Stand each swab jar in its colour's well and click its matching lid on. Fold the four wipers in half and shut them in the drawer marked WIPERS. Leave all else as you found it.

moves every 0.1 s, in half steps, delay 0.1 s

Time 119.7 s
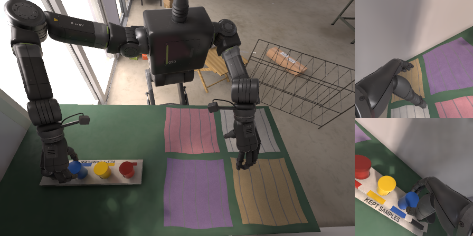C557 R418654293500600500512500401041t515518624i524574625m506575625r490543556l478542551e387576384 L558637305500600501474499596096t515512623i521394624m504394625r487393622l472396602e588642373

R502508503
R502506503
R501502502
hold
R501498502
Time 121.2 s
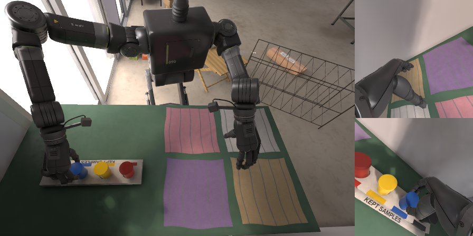C557 R418657292500600499512499401041t515518624i524574625m506574625r490543556l478542551e387578383 L558637306500600500474500596096t515512623i521394624m504394625r487393622l472396602e588641373

R501520504
R501522504
R501524504
R500526503
hold
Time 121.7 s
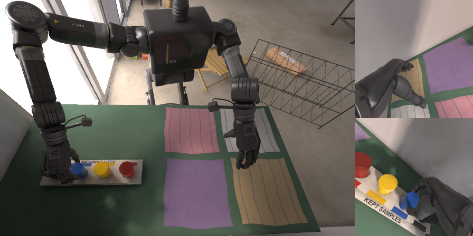C557 R419657292500600498512498401041t514518624i524574625m506574625r490543556l478542551e387578383 L558637306500600500474500596096t515512623i521394624m504394625r487393622l472396602e588641373

hold
R499524506
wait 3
R501520504
R501518504
R501512504
R501506504
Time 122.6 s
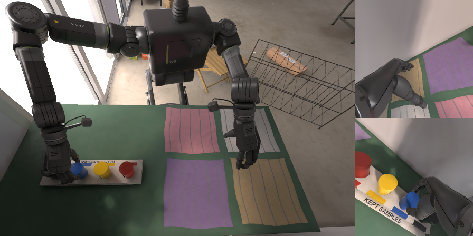C557 R418657292500600498512498401041t514517624i524573625m506574625r490543556l478542551e387578383 L558637306500600500474500596096t515512623i521394624m504394625r487393622l472396602e588641373

R501500504
R501490504e502492503
R502482506e502492503
R501476504e502490506
R502476503
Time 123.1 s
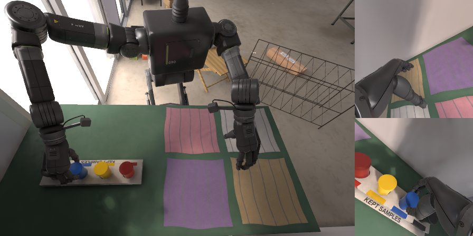C557 R418656292500600500512500401041t515518624i524574625m506574625r490543556l478542551e387577384 L558637305500600501474499596096t515512623i521394624m504394625r487393622l472396602e588642373

R502480503
R502484503
hold
R502492503
hold
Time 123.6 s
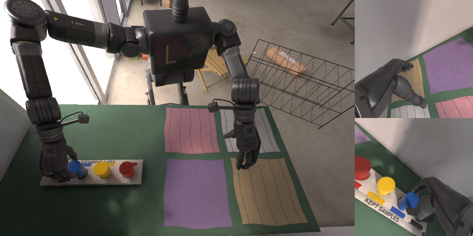C557 R418652293500600500512500401041t515518624i524574625m506574625r490543556l478542551e387576385 L558637305500600500474499596096t515512623i521394624m504394625r487393622l472396602e588641373

R501496502
hold
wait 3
R503498500
R503500500
R503502500
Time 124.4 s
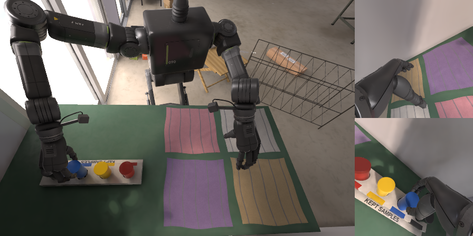C557 R418652292500600500512500401041t515518624i524574625m506574625r490543556l478542551e387576385 L558637305500600501474499596096t515512623i521394624m504394625r487393622l472396602e588642373

R501504502
R501506502t503539487i497480495m499481493
R501510502
R501512502
R502510503
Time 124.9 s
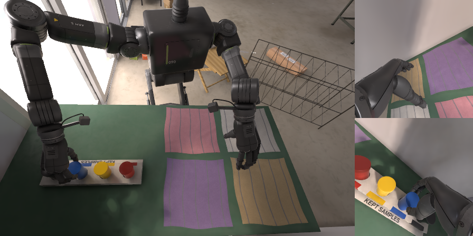C557 R419654292500600500512500401041t514518624i524574625m505574625r490543556l478542551e387576384 L558637305500600501474499596096t515512623i521394624m504394625r487393622l472396602e588642373

R502508503
R502506503
R501506502
hold
R500500503
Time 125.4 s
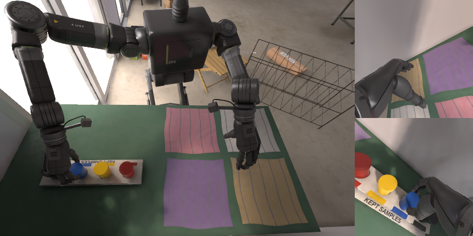C557 R419657292500600500512500401041t514518624i524574625m505574625r490543556l478542551e387577383 L558637305500600501474499596096t515512623i521394624m504394625r487393622l472396602e588642373

hold
hold
R502500503
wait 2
Rt501521496i499490498m501490497
Rt501500500i500499500m500499500
Rt500499500i500501500m500501500
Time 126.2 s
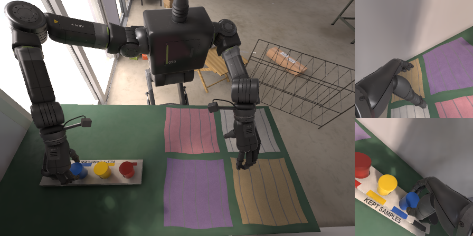C557 R419657292500600500512500401042t514517624i524574625m505574625r490543556l478542551e387577383 L558637305500600501474499596096t515512623i521394624m504394625r487393622l472396602e588642373

Rt500499500i500502500m499502500
Rt500499500i500502500m500502500
Rt500499500i500503500m500502500
Rt501493500i500508500m501508500r500500503l500499501
Rt501490500i500513500m501513500r500499504l501498505
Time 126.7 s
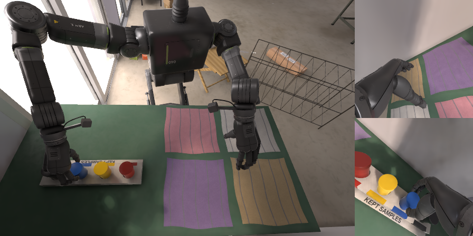C557 R419657292500600500512500401049t514514624i524578625m505578625r490543556l478542551e387577383 L558637305500600501474499596096t515512623i521394624m504394625r487393622l472396602e588642373

Rt501491500m501510500r500497504l500499504
Rr500498505l500499502
Rt500499500r500499505l500500502
Rr500501503
Rr500500502
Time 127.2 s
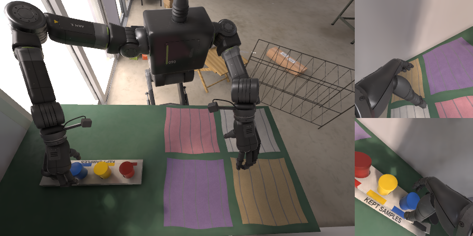C557 R419657292500600500512500401070t515504624i524589625m506589625r490540564l478540556e387577383 L558637305500600501474499596096t515512623i521394624m504394625r487393622l472396602e588642373

Rr500500502l500500502
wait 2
R501492502l501499501 L502498503
R501484502 L505498504e511494502
R501470502 L509498506500502500500e521490505
R502456503 L513496505e523488505
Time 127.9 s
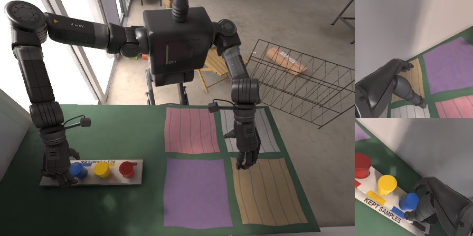C557 R418656292500600500512500401070t515504624i524590625m506589625r490540566l479539559e387577383 L558637305500600501474499596096t515512623i521394624m504394625r487393622l472396602e589641374

R503440505 L516496506e525492507
R511432505 L520498508500502500500e527492507
R533438508497498500500 L524498510500504500500e530494511
R560450511494494499500 L527498510500504500500e531496512
R582470515492492499500 L531498510498504501500e529498513
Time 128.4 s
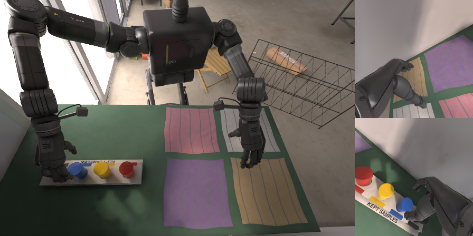C557 R422642293500600499513499401070t515504624i524590625m506589625r490540566l479539559e388573387 L562637307500600501476499597096t515512623i521394624m504394625r487393622l472396602e596639376

R590488517492492499500 L534498510498504501500
R596498517490492497500 L535498512500506500500
R597500519490492497500 L534498513
R594498519490492497500 L533498511500504500500
R594498519490492497500 L533498511500504500500
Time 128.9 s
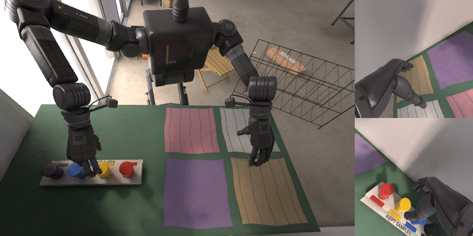C557 R445640296502600491520491402070t515504624i524590625m506589625r490540566l479539559e395564383 L571637309500600500480500598096t515512623i521394624m504394625r487393622l472396602e602639379

R596498517490492497500 L533498511500506500500
R594500519492492496500 L533496511
R593498517492492496500 L535498512500504500500
R593498517490492497500 L534498513500504500500
R593498517490492497500 L533498511500504500500
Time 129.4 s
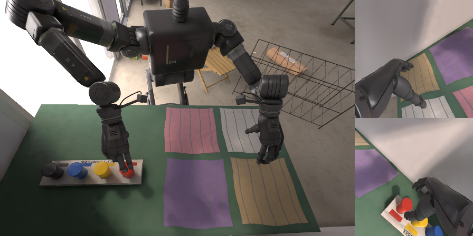C557 R469640300505599484526483405070t515504624i524590625m506589625r490540566l479539559e403561375 L579637311500600500484500599096t515512623i521394624m504394625r487393622l472396602e607640383

R594498519490492497500e536510450 L530498511497504500500
R586498517492492499500e531520451 L526498509499504498500
R576498514493494497500e525528453 L521498509500504500500
R563500512493496497500e520530459 L517498507
R549498510495496496500e514530465 L513498505
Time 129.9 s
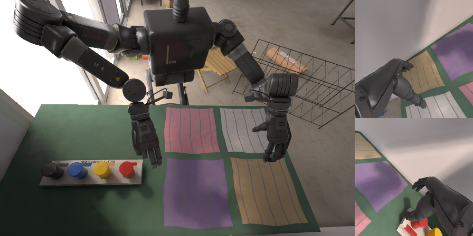C557 R490640303508597478531476408070t515504624i524590625m506589625r490540566l479539559e411564363 L585637313500600500487500599096t515512623i521394624m504394625r487393622l472396602e612641387

R533498508e513518476 L508498504500502500500
R519496506497498500500 L505498504
R510498503
hold
hold
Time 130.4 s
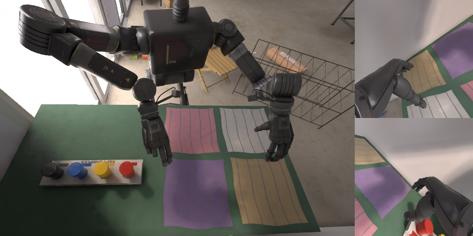C557 R496640304509596475533474409070t515504624i524590625m506589625r490540566l479539559e414568358 L587637313500600500488500599096t515512623i521394624m504394625r487393622l472396602e613641388

hold
R500498503
hold
R500498503 L501496504
L501494504
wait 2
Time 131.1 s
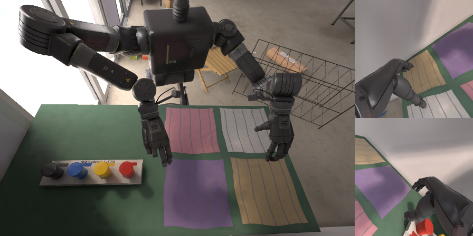C557 R496640304509596475533474409070t515504624i524590625m506589625r490540566l479539559e414568358 L587636314500600500488500599096t515512623i521394624m504394625r487393622l472396602e613641388

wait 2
Rt500498500i499502500m500501500r500500501
Rt500493500i499508500m500506500r500498512l500499504
Rt501488499i498510500m499511500r498508537l501501527
Rt501487499i498513499m498514500r496546552l497525546
Rt500490499m498511500r496564539l492560537
Rr499553514l492561514
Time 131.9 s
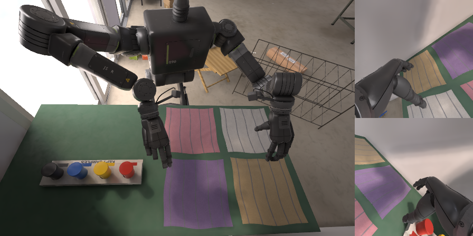C557 R496640304509596475533474409094t515492624i522602625m505600625r488551608l479541590e414568358 L587636314500600500488500599096t515512623i521394624m504394625r487393622l472396602e613640388

Rr501522500l497534498
Rr501509498l500511496
Rl501505497
hold
hold
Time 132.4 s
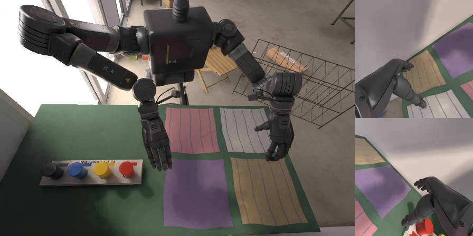C557 R496640304509596475533474409096t515488623i521606624m504606625r487606622l472602604e414568358 L587636314500600500488500599096t515512623i521394624m504394625r487393622l472396602e613640388

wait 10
Rl499502499
B496501499
B488504497
B479507494
B470509491
B461512488
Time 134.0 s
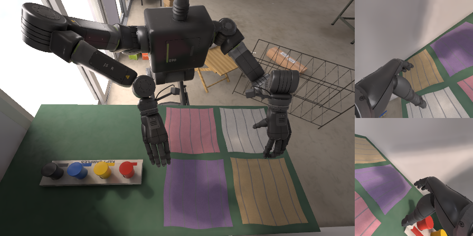C557 R495640309508597475532474409096t515488623i521606624m504606625r487606621l472604602e414568364 L586636318500600500489500599096t515512623i521394624m504394625r487393622l472396602e613640391

B454514486
B447517485
B443518484
B437521482
B434521480
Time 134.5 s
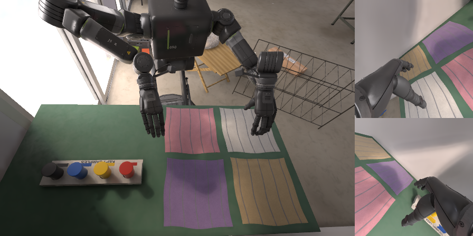C557 R489640337507597475527474407096t515488623i521606624m504606625r487606621l472604602e411568393 L580636342500600500494500600096t515512623i521394624m504394625r487393622l472396602e612640412

B431522479
B429522479
B430523480
B431522480
B433522480
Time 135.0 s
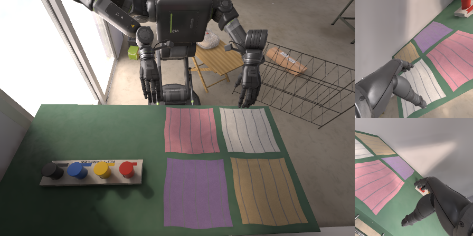C557 R484640377505596474520474406096t515488623i521606624m504606625r487606621l472604602e410568437 L575636374500600500502500600096t515512623i521394624m504394625r487393622l472396602e611640441

B436521481
B440519482
B446517484
B451515486
B459513488
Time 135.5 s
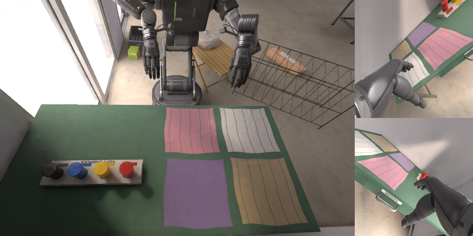C557 R482640411503596474514473405096t515488623i521606624m504606625r487606621l472604602e413568477 L573636402500600500508500600096t515512623i521394624m504394625r487393622l472396602e613640468

B466511490
B475508492
B484505495
hold
hold
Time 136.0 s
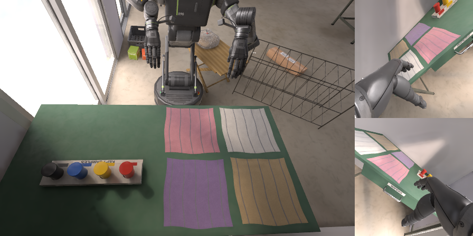C557 R482640426503596473511473404096t515488623i521606624m504606625r487606621l472604602e415568497 L573636415500600500511500599096t515512623i521394624m504394625r487393622l472396602e615640481

hold
B499500500
hold
hold
hold
